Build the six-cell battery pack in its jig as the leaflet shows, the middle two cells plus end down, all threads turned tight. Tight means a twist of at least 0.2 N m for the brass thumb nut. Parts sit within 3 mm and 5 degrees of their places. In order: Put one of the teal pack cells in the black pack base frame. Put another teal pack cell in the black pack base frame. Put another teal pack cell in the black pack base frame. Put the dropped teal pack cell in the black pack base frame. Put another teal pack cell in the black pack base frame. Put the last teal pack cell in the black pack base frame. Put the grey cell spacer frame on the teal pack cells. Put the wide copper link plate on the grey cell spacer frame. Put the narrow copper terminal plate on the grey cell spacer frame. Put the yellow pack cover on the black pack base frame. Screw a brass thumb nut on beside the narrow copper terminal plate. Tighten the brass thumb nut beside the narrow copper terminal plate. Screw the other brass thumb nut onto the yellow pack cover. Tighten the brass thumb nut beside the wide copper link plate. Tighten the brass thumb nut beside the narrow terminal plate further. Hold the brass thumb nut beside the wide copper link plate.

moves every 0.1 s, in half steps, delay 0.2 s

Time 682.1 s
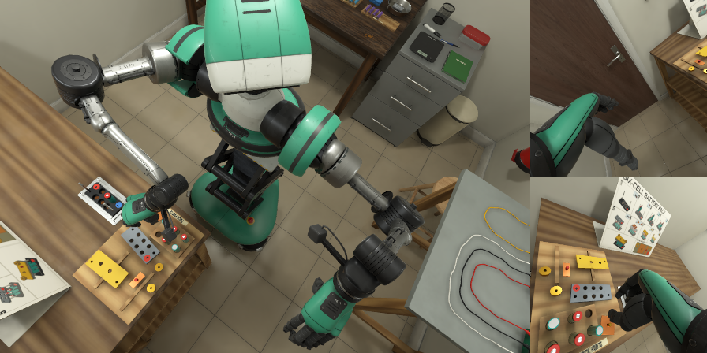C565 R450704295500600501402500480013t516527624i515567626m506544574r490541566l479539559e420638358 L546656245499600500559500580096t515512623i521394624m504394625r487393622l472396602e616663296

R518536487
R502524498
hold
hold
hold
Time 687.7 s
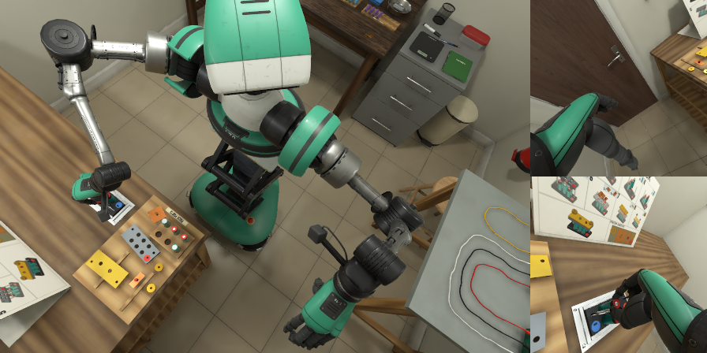C565 R405717317498600506400499493004t516533624i520558626m506545562r490543556l478542551e401639390 L546656245499600500559500580096t515512623i521394624m504394625r487393622l472396602e616663296

hold
Rt506520493i499480491
hold
Rt503511497i500489496
Rt497500500i504499500
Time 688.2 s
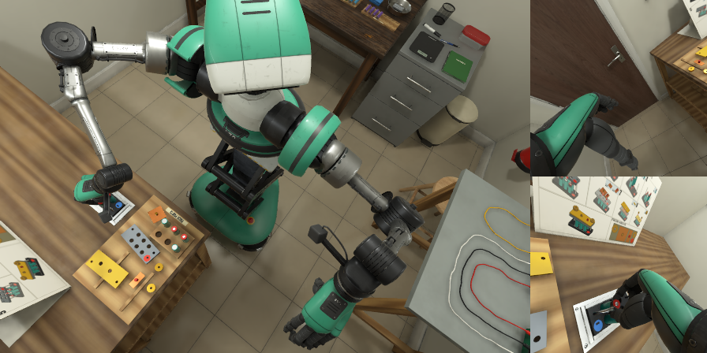C565 R405718317498600506400498493004t518532624i516558625m506545562r490543556l478542551e401639390 L546656245499600500559500580096t515512623i521394624m504394625r487393622l472396602e616663296

Rt496499500i504501500
Rt497499500i503501500
Rt499498500i501502500
Rt500498500i501502500
Rt499495500i499506500m500499504r500499502l501498502
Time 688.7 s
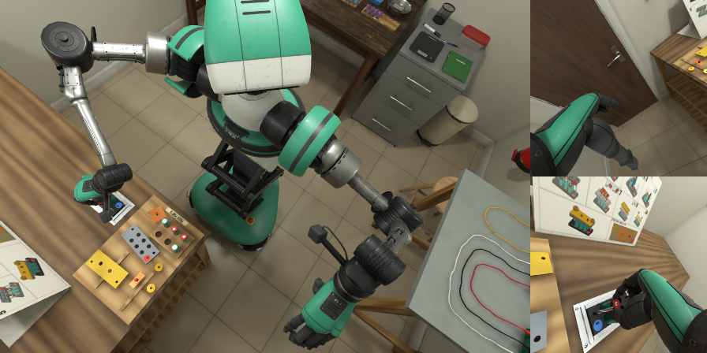C565 R405718317498600506400498493008t517530624i520561626m506545562r490543556l478542551e401639390 L546656245499600500559500580096t515512623i521394624m504394625r487393622l472396602e616663296

Rt499497500i497505500m500498507r500498506l500499503
Rt499499500m500499508r500499505l501498506
Ri497501500m500500507r500499503l500499504
R500492500i498500500m500500505r500500502
R500476500t499500500r500500502l500500502
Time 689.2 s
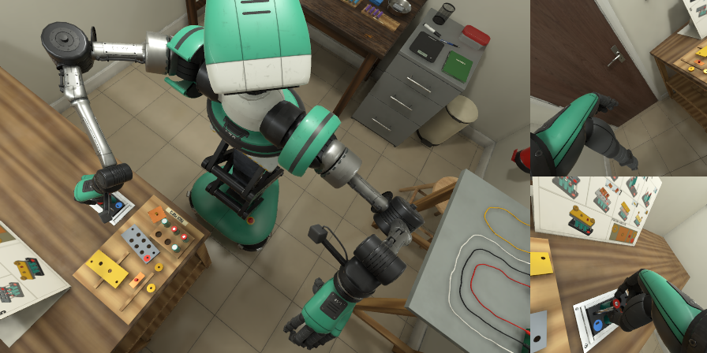C565 R405718317498600506400498493013t516527624i517566626m506544571r490541561l479540556e401639390 L546656245499600500559500580096t515512623i521394624m504394625r487393622l472396602e616663296

R502454500i499500500r500500502
R508430499r500500502
R529430495500498500500r500500502l500500501
R561448483498496500500
R587474475498496498500m500500501l501500501
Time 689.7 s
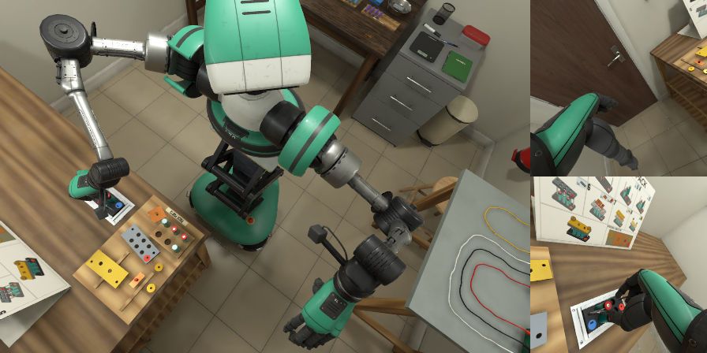C565 R406707317498600506400498493013t515527624i515567626m506543574r490541564l478540558e402636392 L546656245499600500559500580096t515512623i521394624m504394625r487393622l472396602e616663296

R598492471498496498500r500499501
R600502469498496498500e529490430
R602504470498494498500l500499501e533488430
R602504472496494497500
R602506472496494497500
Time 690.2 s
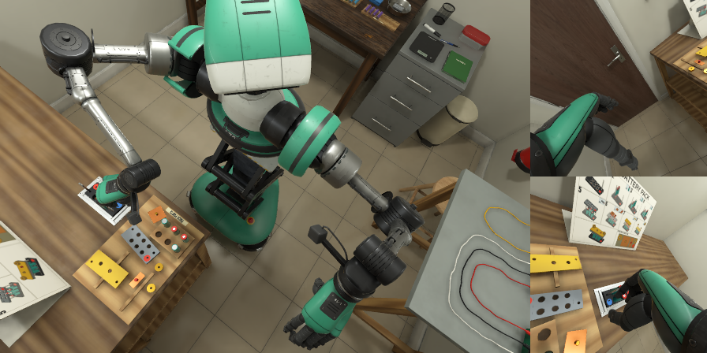C565 R432703309499600504401499488013t515527624i515567626m507543574r490540566l479540559e409631376 L546656245500600500559500580096t515512623i521394624m504394625r487393622l472396602e616663296

R594512472
R583526477498496498500
R559538483
R530540493
R508530499498498500500
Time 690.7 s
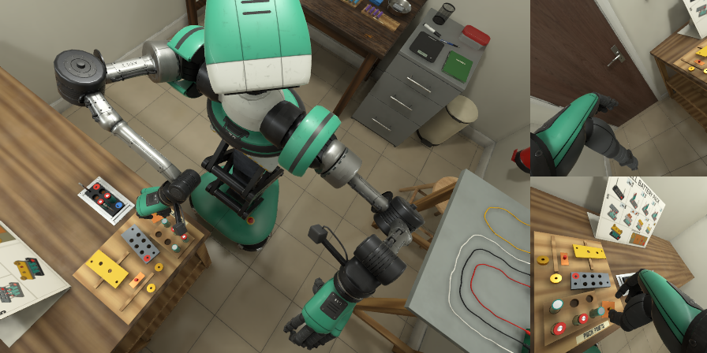C565 R454707304500600502401500485013t515527624i515567626m507543574r490540566l478539560e418633362 L546656245499600500559500580096t515512623i521394624m504394625r487393622l472396602e616663296

hold
hold
hold
R500500500
R498508500
R496524499
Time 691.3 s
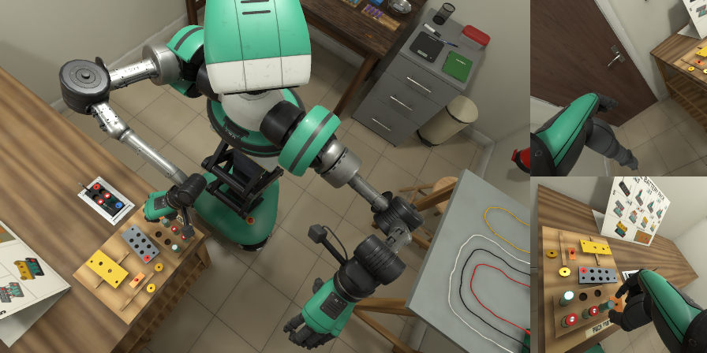C565 R456712303500600501401500484013t515527624i515567626m507543574r490540566l478539560e420636359 L546656245499600500559500580096t515512623i521394624m504394625r487393622l472396602e616663296

R498530500502500498500
R500528500
R500518500
R500508500
hold
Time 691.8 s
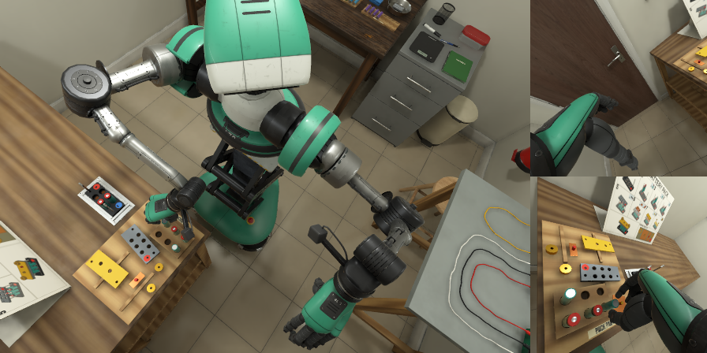C565 R455718303501600502401501484013t515527624i515567626m507543574r490540566l478539560e420639357 L546656245499600500559500580096t515512623i521394624m504394625r487393622l472396602e616663296

R500500500
hold
Rt500504500i500494500
hold
Rt500504500i500493499
Rt500504500i501493499
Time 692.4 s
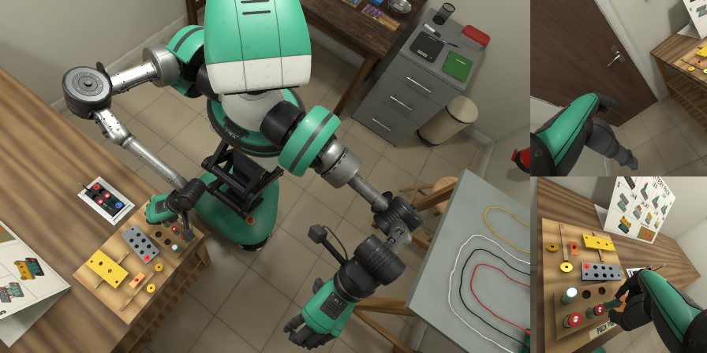C565 R455719303501600502401501484010t515529624i515564626m507543574r490540566l478539560e420639357 L546656245499600500559500580096t515512623i521394624m504394625r487393622l472396602e616663296

Rt500501500i500497500
Rt501506498i501493498m500500499r500500499l500500499
Rt501513496i502487495m500500497r500500497l501500497
Rt502519493i503482492
R500490502i503483493m500500497r500500497l501501497
R500476502t502520493i503482493m500500497r500500497l501501497
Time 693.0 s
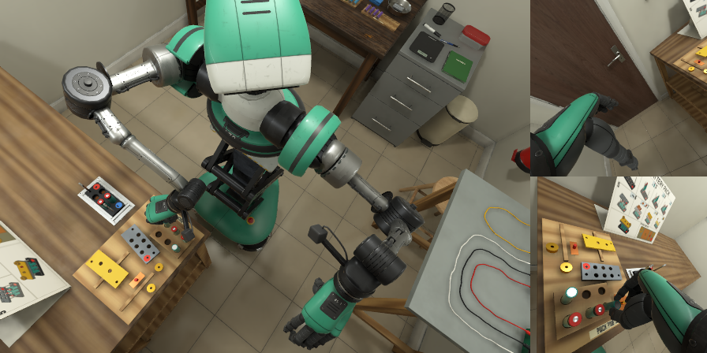C565 R455719303501600502401501484005t515531624i516559625m507543573r490540565l478539559e420639357 L546656245499600500559500580096t515512623i521394624m504394625r487393622l472396602e616663296

R500452500m500500497
R500428500m500500497r500500497l500500498
R493412505500498500500i504480492m500500497r500501497l500500498
R478406511500494500500t502520493m500500497l500500498e487448543
R456416521500492500500m500500497r500501498l500501498e482438562
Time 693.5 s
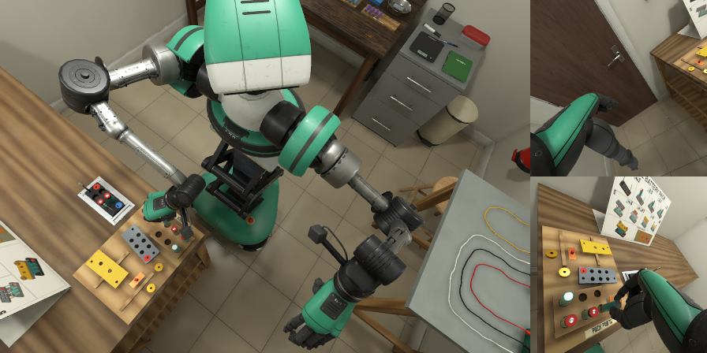C565 R455707303501600501401501484004t515532624i516559625m507544568r490540560l479540554e419632361 L546656245499600500559500580096t515512623i521394624m504394625r487393622l472396602e616663296

R432438532500490500500t503520493m500500497r500501498e469452580
R416466541500490500500e457480590
R408488544502488500500t507519494i499480491m500501498r500501499l500501499
R404500545502488502500
R404504545500488502500
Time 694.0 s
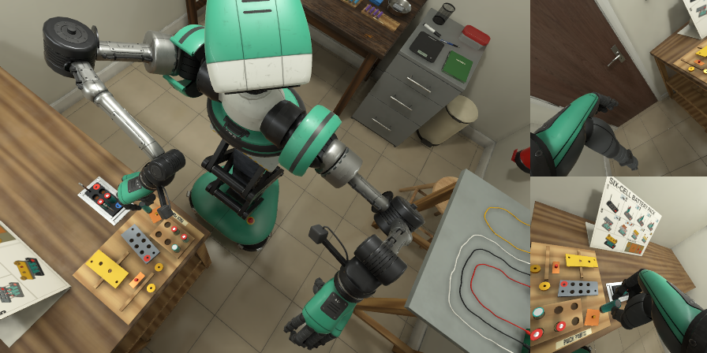C565 R442691309501600501403501477002t512534623i521558625m507544564r490541557l479541552e412623377 L546656245499600500559500580096t515512623i521394624m504394625r487393622l472396602e616663296

R406504546500486500500t507520493i503481492m500501499r499501499
R406504546500486500500
R410510544500488502500
R419524538502490502500t502520493i499480491
R443534527502492502500
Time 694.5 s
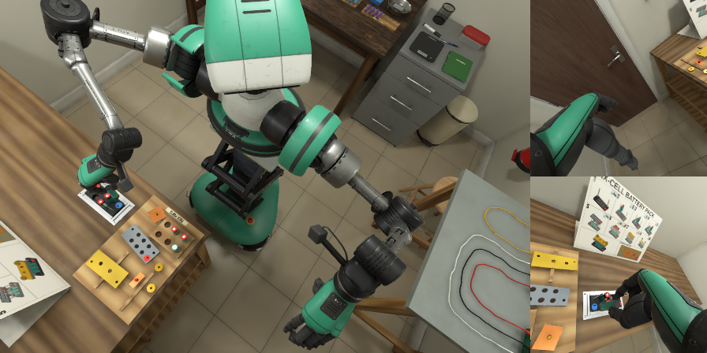C565 R414692322500600502407501464004t517532624i522558626m507545563r490542556l478541551e401632409 L546656245499600500559500580096t515512623i521394624m504394625r487393622l472396602e616663296

R471536514
R491528503t507519493i496479490
R500514500t509512496i494485494r500501499
Rt507506498i495491496
Rt504508498i500493498
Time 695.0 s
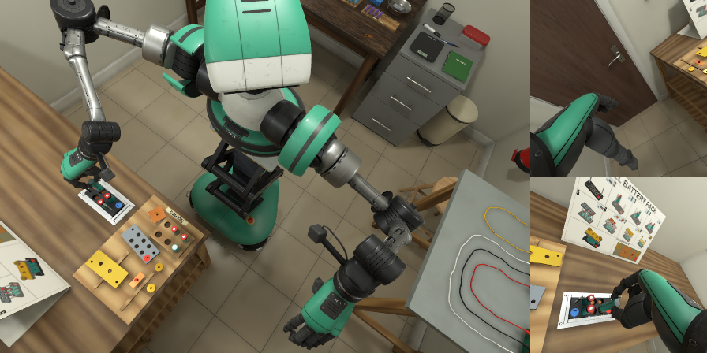C565 R404700326499600502408500460003t514534624i519558625m507545562r490543556l478541551e400638416 L546656245499600500559500580096t515512623i521394624m504394625r487393622l472396602e616663296

Rt498508498
R498506498500500498500
R497522491504500499500t498509498i501491498
R497544491504500499500
R499562494502500498500
